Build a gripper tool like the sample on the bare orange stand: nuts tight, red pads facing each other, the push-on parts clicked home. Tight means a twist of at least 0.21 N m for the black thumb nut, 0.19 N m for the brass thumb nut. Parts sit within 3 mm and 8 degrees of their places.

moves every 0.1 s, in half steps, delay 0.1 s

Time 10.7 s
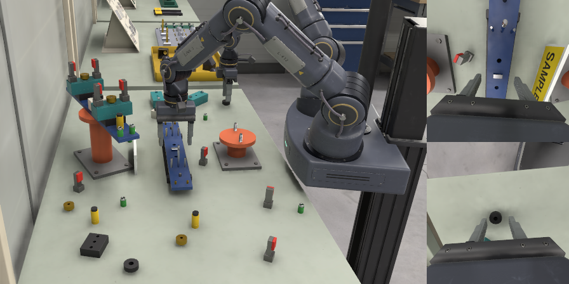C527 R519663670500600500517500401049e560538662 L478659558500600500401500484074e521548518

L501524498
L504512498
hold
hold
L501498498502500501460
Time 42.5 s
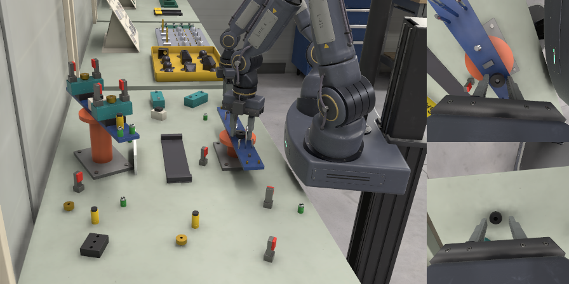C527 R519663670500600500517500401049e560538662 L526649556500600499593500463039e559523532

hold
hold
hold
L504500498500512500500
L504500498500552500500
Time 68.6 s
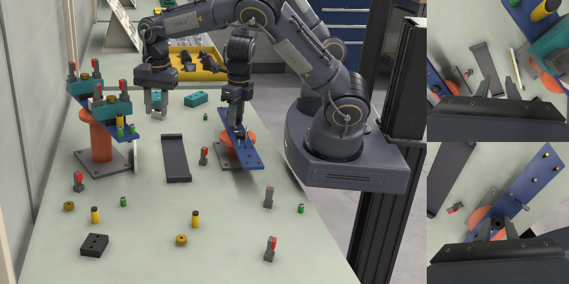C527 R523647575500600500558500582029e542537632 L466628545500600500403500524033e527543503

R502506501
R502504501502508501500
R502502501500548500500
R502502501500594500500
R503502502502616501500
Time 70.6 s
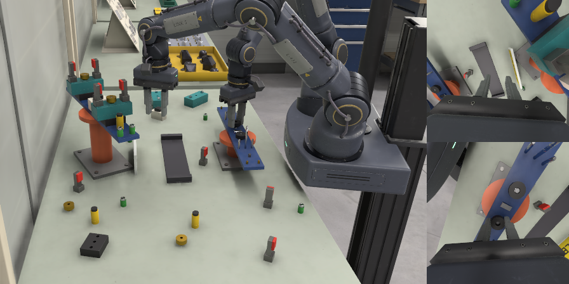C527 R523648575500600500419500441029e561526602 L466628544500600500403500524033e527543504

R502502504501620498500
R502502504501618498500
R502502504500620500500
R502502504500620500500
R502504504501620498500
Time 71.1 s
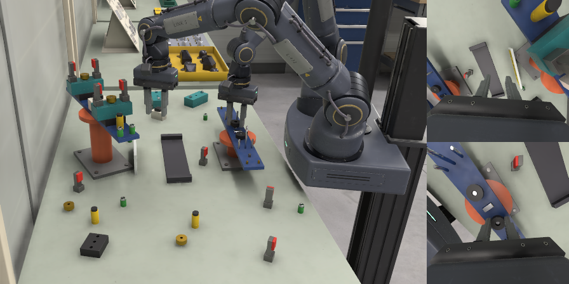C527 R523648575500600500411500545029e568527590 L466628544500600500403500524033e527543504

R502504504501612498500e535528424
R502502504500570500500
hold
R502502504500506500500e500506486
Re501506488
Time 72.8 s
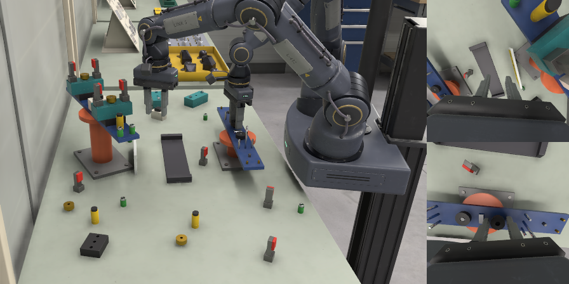C527 R523648575500600500462500592039e575531576 L466628544500600500403500524033e527543503

R503500502500392500500
R502500501500384500500
R502500501500384500500
R502498501500384500500
R502498501500384500500
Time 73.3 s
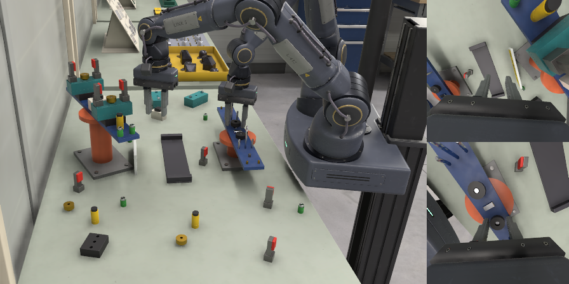C527 R523649575500600500401500515039e569528587 L466628545500600500403500524033e527543503

R502498501498384499500
R502498501498384499500
R502500501500386500500
R503500500500384500500
R503500500500386500500
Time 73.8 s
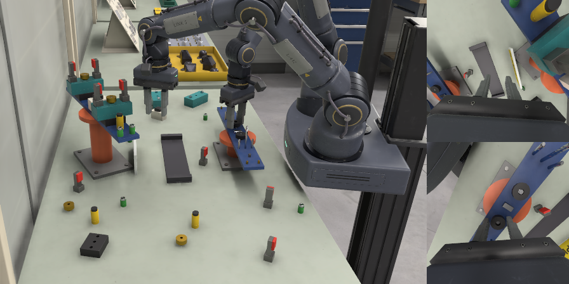C527 R523649575500600500442500419039e562526600 L466628545500600500403500524033e527543503

R502498501500388500500
R503498502500384500500
R503498502500384500500
R502500501500386500500
R503500500500384500500
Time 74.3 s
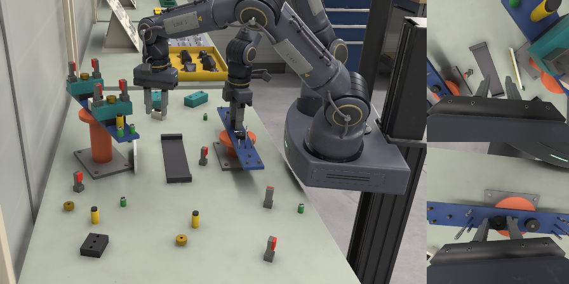C527 R523648576500600500544500410039e555527610 L466628545500600500403500524033e527543503

R503498500500384500500
R502498501500384500500
R502500501500386500500
R503500500500384500500
R503500500500384500500
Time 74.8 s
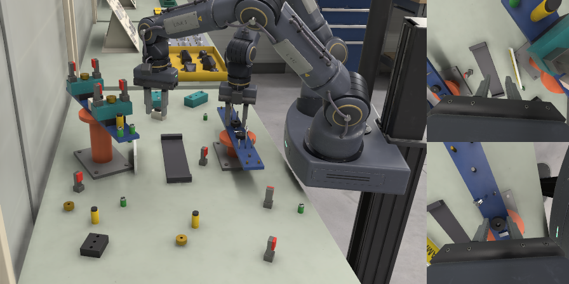C527 R523649575500600500600500498039e549531620 L466628545500600500403500524033e527543503

R502500501500384500500
R502498501500388500461
R503498500500426500500
R502500501500468500500
hold
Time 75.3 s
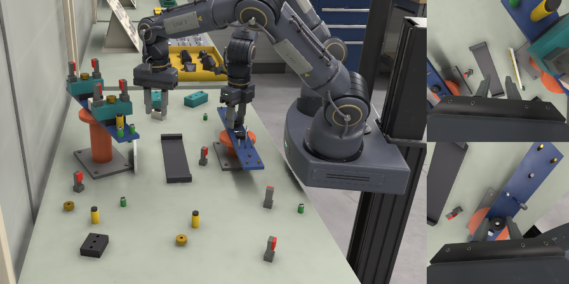C527 R523649575500600500565500576039e544535628 L466628545500600500403500524033e527543503

hold
hold
R503498502500504500500
R503498502500542500500
R503498502500588500500
R503500502500614500500
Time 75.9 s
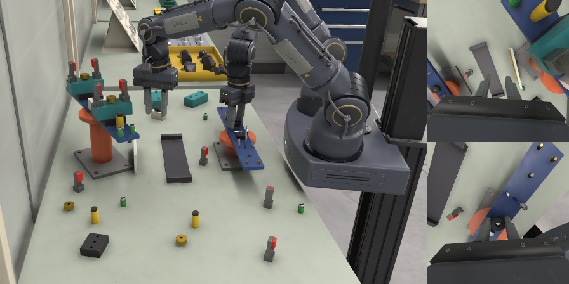C527 R523649575500600500573500569031e544535627 L466628545500600500403500524033e527543503

R502500501500616500500
R502500501501620498500
R502500501500618500500
R502500501500616500500
R502500501500616500500
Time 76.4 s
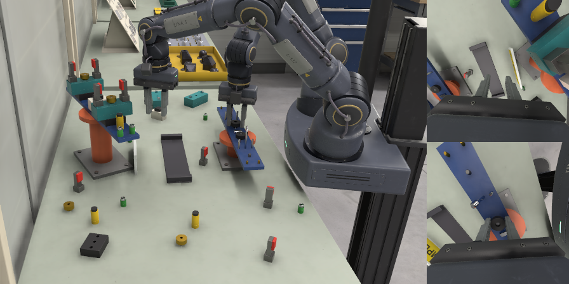C527 R523649575500600500594500467031e550530618 L466628545500600500403500524033e527543503

R502500501500618500500
R500500503500618500500
R500500503500616500500
R500500503500618500500
R500500503500620500500
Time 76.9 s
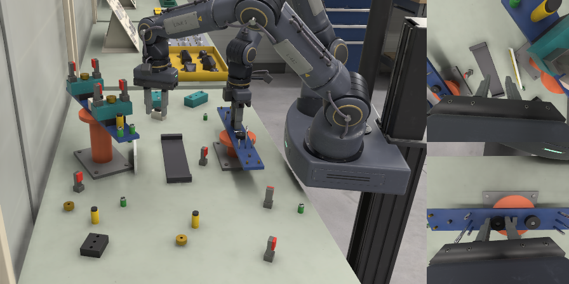C527 R523649575500600500514500401031e556527609 L466628544500600500403500524033e527543503

R500500503500620500500
R499500504500618500500
R499500504500618500500
R501500506502616501500
R501500506502616501500
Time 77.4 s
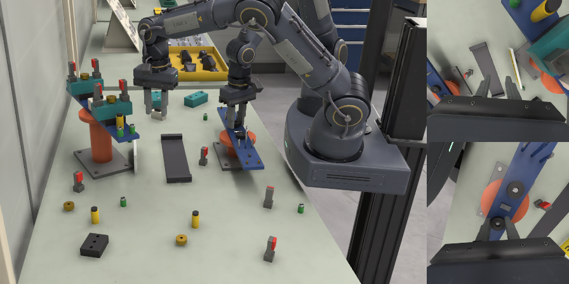C527 R523649575500600499416500445031e563526597 L466628544500600500403500524033e527543504

R501500506502616501500
R501500506503616500500
R503500507501616498500
R504500505502616501500
R504500505503616500500
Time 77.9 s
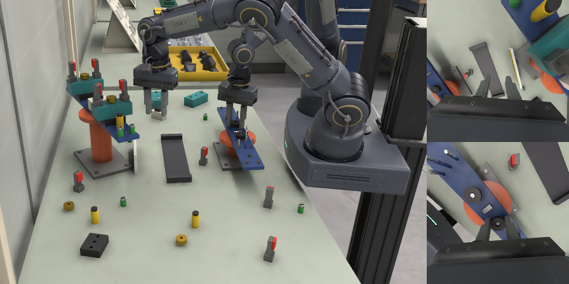C527 R523649575500600499414500550031e570528585 L466628544500600500403500524033e527543504

R504500505501616498500e531530429
R504500505501578498500e528530437
R504500505502530501500
hold
hold
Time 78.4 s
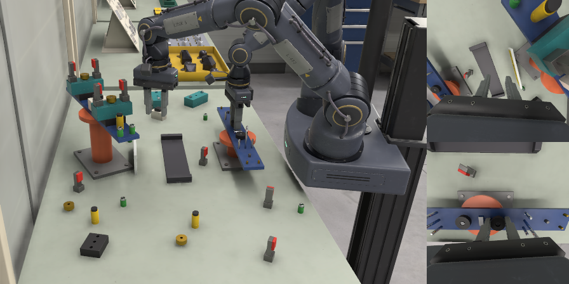C527 R523649575500600499475500597031e577534571 L466628544500600500403500524033e527543504

R502498501500500500500
hold
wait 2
R502498501500498500510
R502498501500500500509
hold
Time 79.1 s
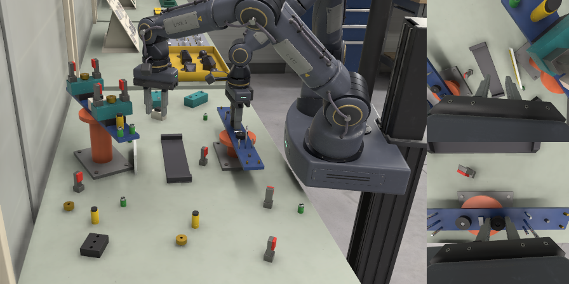C527 R523649575500600499475500597031e577534571 L466628545500600500403500524033e527543504

hold
hold
R503500502
R503500502500498500500
R503500502501468498500
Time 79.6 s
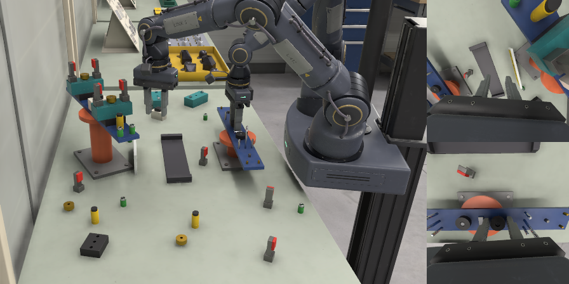C527 R523649575500600500476500597040e577534571 L466628545500600500403500524033e527543503

R503500502501420498500
R503498502500392500500
R503498502500386500500
R503498502500384500500
R502498501500384500500
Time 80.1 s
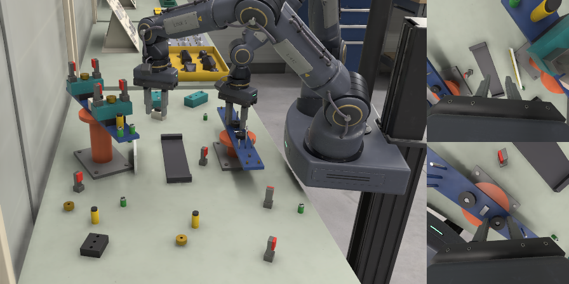C527 R523649575500600501412500548040e573530579 L466628545500600500403500524033e527543503

R502498501498384499500
R502500501498386499500
R502500501500386500500
R503498500500386500500
R503498500498386499500
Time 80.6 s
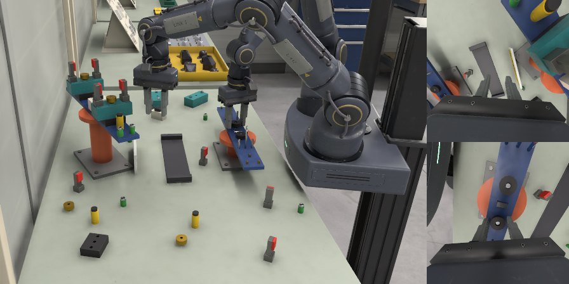C527 R523649575500600501417500444040e565527592 L466628545500600500403500524033e527543503

R502498501498386499500
R502498501500386500500
R503500502500386500500
R503500502500384500500
R502498501500386500500
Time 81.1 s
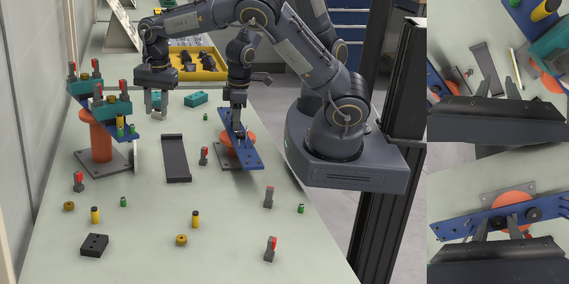C527 R523649575500600500512500401040e558527604 L466628545500600500403500524033e527543503

R503498500500386500500
R503500500500386500500
R502500501500386500500
R502498501500388500500
R502498501500386500500
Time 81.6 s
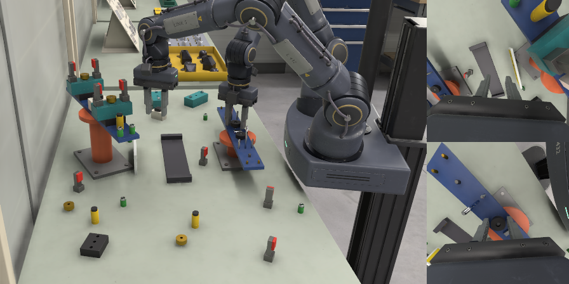C527 R523649575500600500593500464040e552529615 L466628545500600500403500524033e527543503

R502500501500384500500
R503500500498384499500
R503498500500386500460
R502498501500416500500
R502500501500460500500
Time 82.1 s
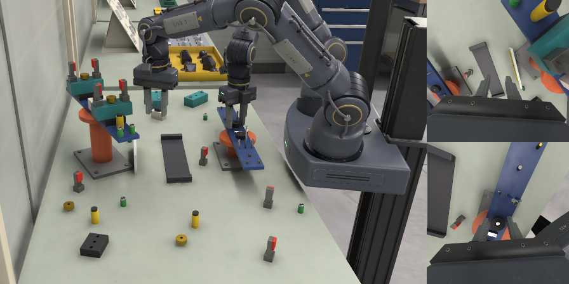C527 R523649575500600500577500564040e546533624 L466628545500600500403500524033e527543503

hold
hold
hold
hold
R504500501500530500500
R504500501500576500500
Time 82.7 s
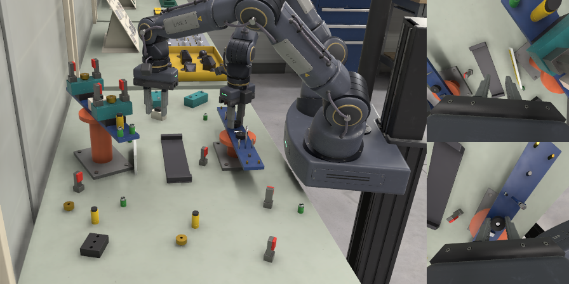C527 R523649575500600500573500569031e545534626 L466628545500600500403500524033e527543503

R504500501500604500500
R503500500500614500500
R503500500500616500500
R503500500500614500500
R502500501500612500500
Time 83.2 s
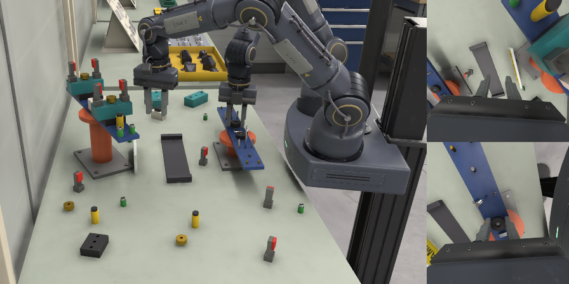C527 R523649576500600500597500477031e550530618 L466628545500600500403500524033e527543503

R500500500500614500500
R500500500500614500500
R500500500500612500500
R499500502500616500500
R499500502500612500500
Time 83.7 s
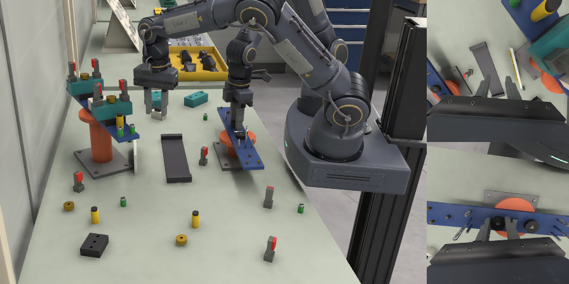C527 R523649575500600500526500403031e556527609 L466628545500600500403500524033e527543504

R499500502500612500500
R499500504500614500500
R499500504502616501500
R499500504502614501500
R499500504502612501500
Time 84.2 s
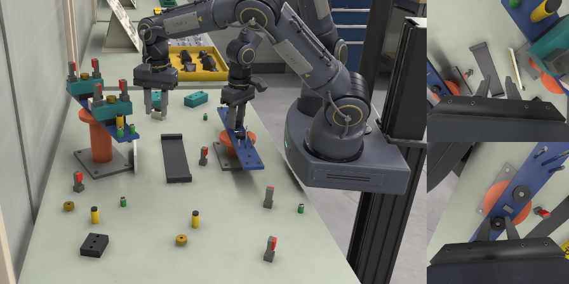C527 R523649575500600500428500431031e562526598 L466628544500600500403500524033e527543503

R501500506502614501500
R501500506502614501500
R501500506501612498500
R503500507501616498500
R503500507503614500500
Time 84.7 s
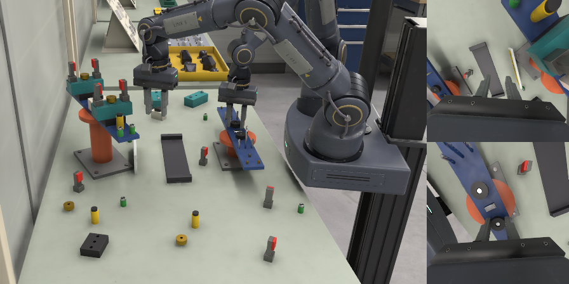C527 R523649575500600499405500530031e569528586 L466628544500600500403500524033e527543504

R503500507503614500500
R504500505501612498500
R504500505501582498500
R504500505501538498500
hold
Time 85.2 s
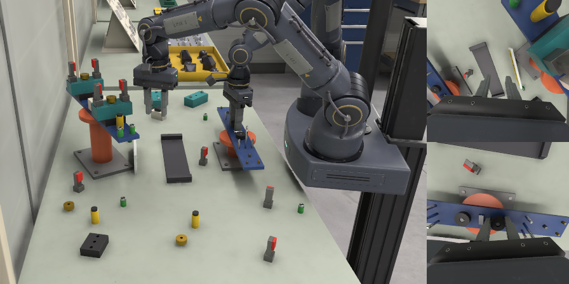C527 R523649575500600499465500594031e576533573 L466628544500600500403500524033e527543504

hold
R504500505501500498510
R505500503500500500509
hold
R505500503501498498500
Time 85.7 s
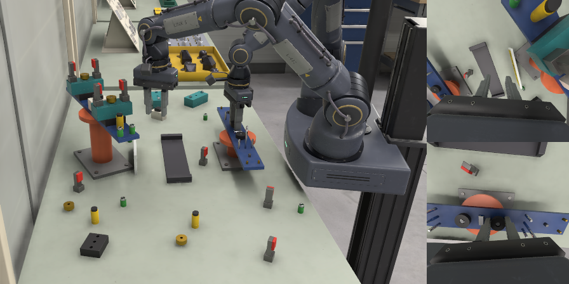C527 R523649575500600499467501594034e576533573 L466628544500600500403500524033e527543503

hold
hold
R503500502500488500500
R503500502500446500500
R502498501500406500500
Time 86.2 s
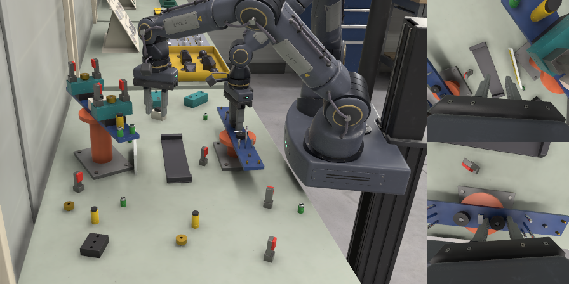C527 R523649575500600500458500591040e576533573 L466628544500600500403500524033e527543504

R502498501500388500500
R502498501500386500500
R502498501500384500500
R502498501498384499500
R503500502498386499500
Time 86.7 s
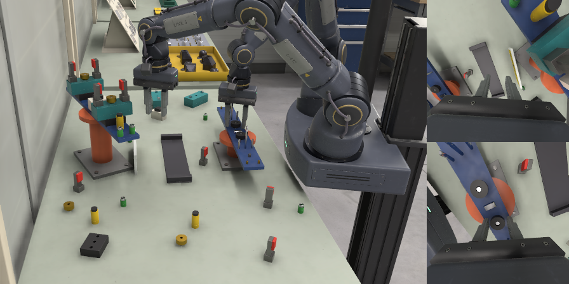C527 R523649575500600500400500508040e570528585 L466628545500600500403500524033e527543503

R502500501500386500500
R502498501500384500500
R502498501500386500500
R502500501500386500500
R503498500500384500500
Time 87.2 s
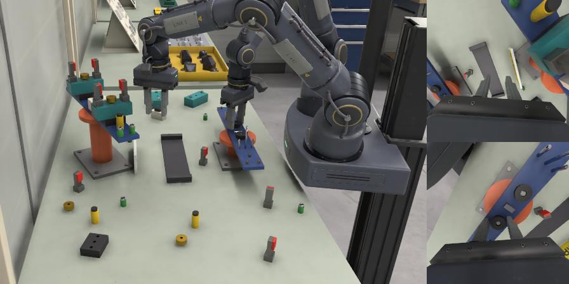C527 R523649576500600501447500415040e562526598 L466628545500600500403500524033e527543503

R503498500498384499500
R502498501498384499500
R502500501500386500500
R503500502500386500500
R503500500500384500500
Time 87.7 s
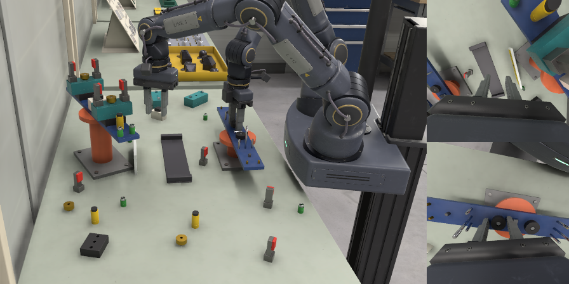C527 R523649575500600500550500414040e555528609 L466628545500600500403500524033e527543503

R502498501500386500500
R502498501500388500500
R502498501500384500500
R503500500500384500500
R503500500500386500500
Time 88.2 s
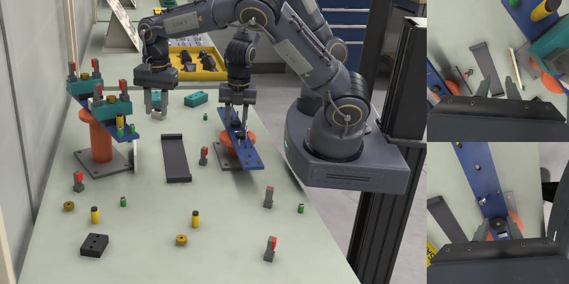C527 R523649576500600500600500505040e549531619 L466628545500600500403500524033e527543503

R502500501500384500500
R502500501500398500460
R503498500500440500500
R503498500
hold
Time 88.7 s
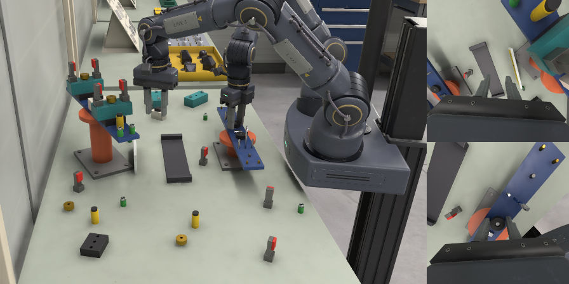C527 R523649575500600500564500577030e544535626 L466628545500600500403500524033e527543503

hold
hold
R503500502500512500500
R503500502500554500500
R503500502500596500500
R502500501500614500500
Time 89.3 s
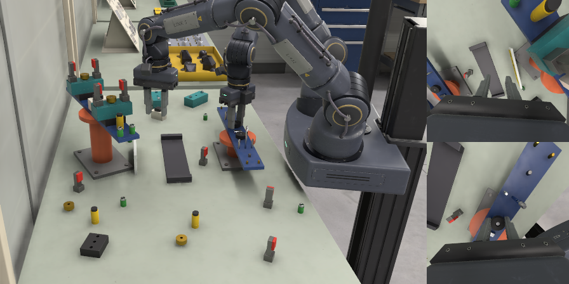C527 R523649575500600500577500564029e545534625 L466628545500600500403500524033e527543503

R502500501500618500500
R502500501500616500500e525482461
R502500501500618500500
R502500501502616501500
R502500501502616501500
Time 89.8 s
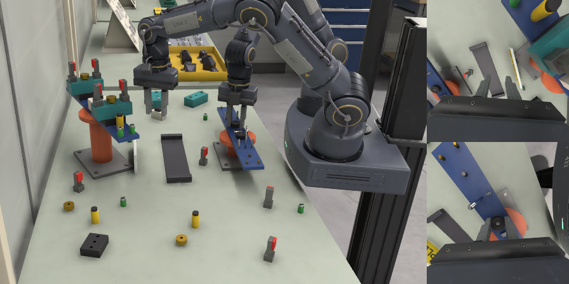C527 R523649575500600500592500461029e551529616 L466628545500600500403500524033e527543503

R500500503502616501500
R500500503502616501500
R500500503502618501500
R500500503502620501500
R500500503502618501500
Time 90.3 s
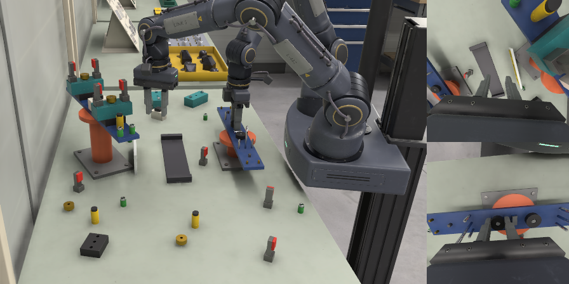C527 R523649575500600500506500400029e558527605 L466628544500600500403500524033e527543503

R500500503502616501500
R502500504501616498500
R502500504501618498500
R502500504503614500500
R502500504503618500500
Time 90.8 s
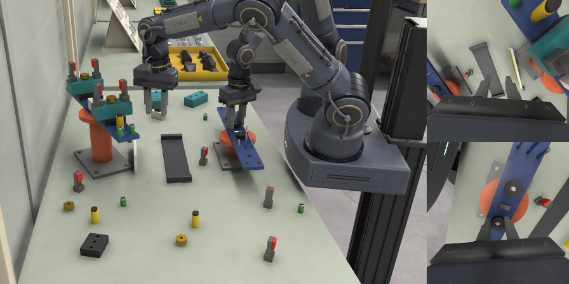C527 R523649575500600499413500450029e565527594 L466628544500600500403500524033e527543504

R502500504503618500500
R502500504501616498500
R502500504501618498500
R502500504501618498500
R502500504501616498500
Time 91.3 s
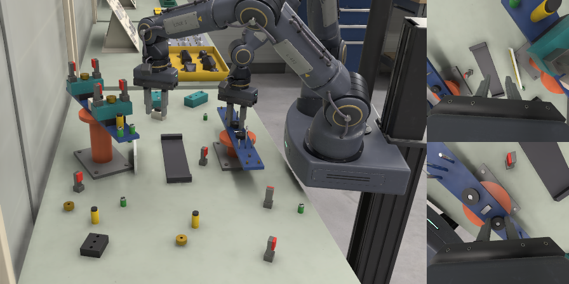C527 R523649575500600499417500556029e572530580 L466628544500600500403500524033e527543504

R502500504501606498500
R502500504501562498500
R502500504501520498500
hold
hold
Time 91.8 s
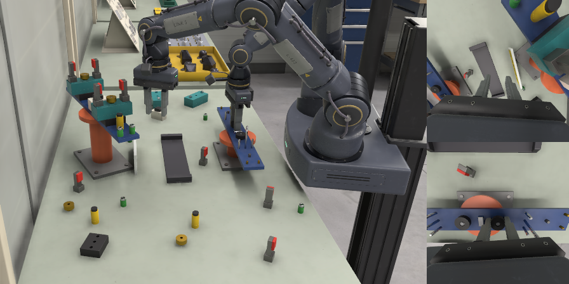C527 R523649575500600500475500597029e577534571 L466628544500600500403500524033e527543504

R502500504501498498510
hold
hold
hold
hold
hold
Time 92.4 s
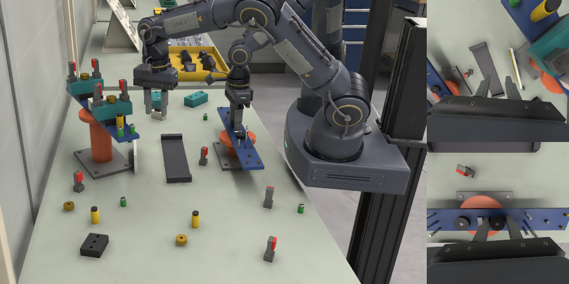C527 R523649575500600500475500597039e577534571 L466628545500600500403500524033e527543504

R504500501500488500500
R504500501500448500500
R503500502500408500500
R502498501500388500500
R502498501500386500500
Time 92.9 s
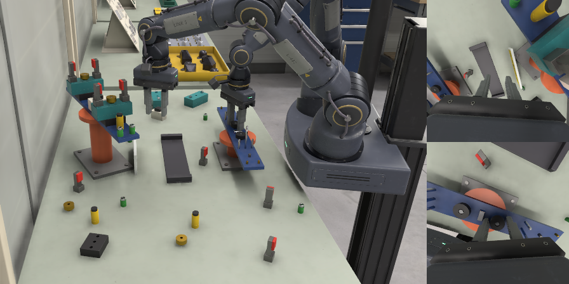C527 R523650576500600500433500574039e574532575 L466628545500600500403500524033e527543503

R502498501498386499500
R502498501498388499500
R502498501500390500500
R503498500500386500500
R503500500500386500500
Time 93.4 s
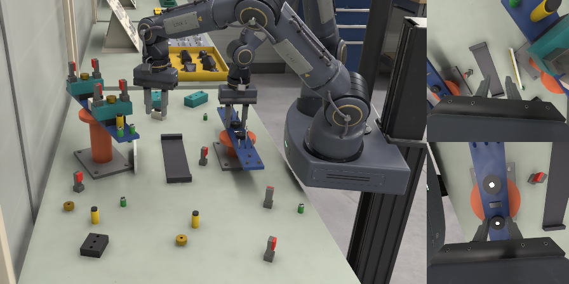C527 R523649575500600501403500476039e567528588 L466628545500600500403500524033e527543503

R502500501498388499500
R502498501498388499500
R502498501500386500500
R503498502500388500500
R503500502500390500500
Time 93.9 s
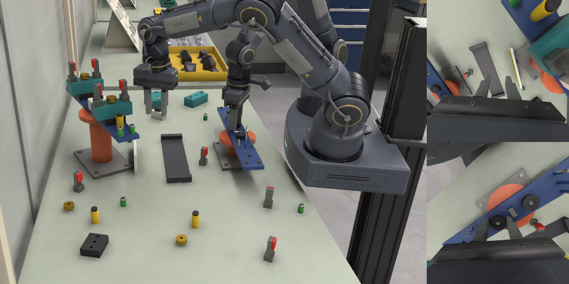C527 R523649575500600500475500403039e560527600 L466628545500600500403500524033e527543503

R502500501500390500500
R503498500500388500500
R503498500500388500500
R502500501500386500500
R502500501500388500500
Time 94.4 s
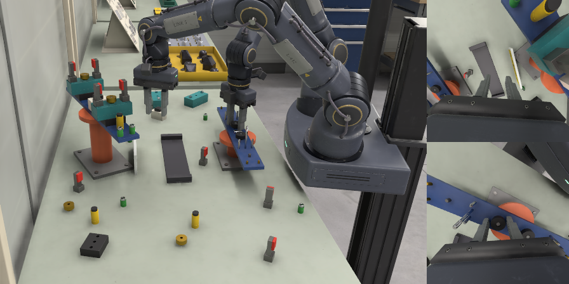C527 R523649575500600500573500431039e554528611 L466628545500600500403500524033e527543503

R503498500500388500500
R503498500500386500500
R502500501500396500461
R502500501500440500500
hold
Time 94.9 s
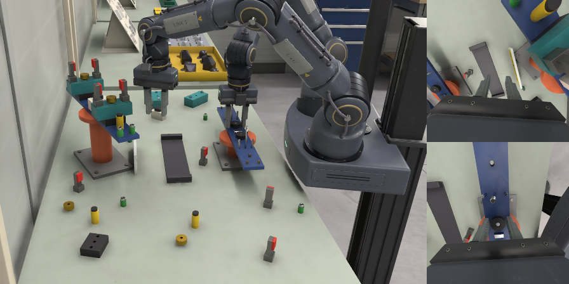C527 R523650575500600500597500523039e548532620 L466628545500600500403500524033e527543503

hold
hold
hold
R502498501500510500500
R502500501500552500500
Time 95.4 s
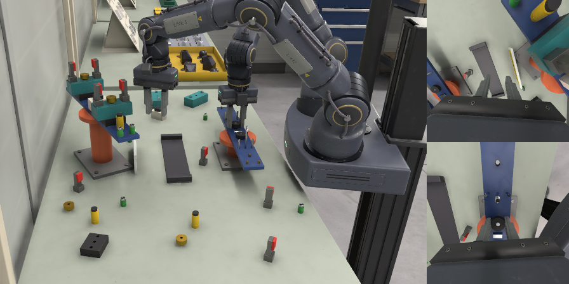C527 R523650575500600500597500525029e547532621 L466628545500600500403500524033e527543503

R502500501500594500500
R502500501500610500500
R502500501500614500500
R502500501500614500500
R502500501500614500500
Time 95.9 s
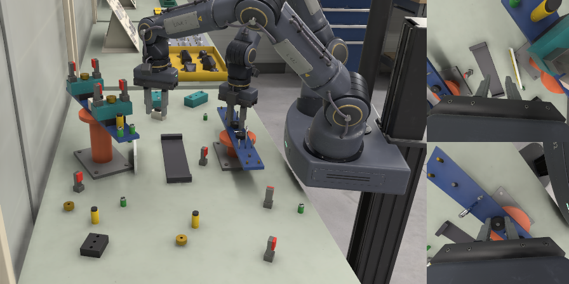C527 R523650575500600500580500440029e552529614 L466628545500600500403500524033e527543503

R502500501500612500500
R500500503500614500500
R500500503500614500500
R500500503500612500500
R500500503500612500500
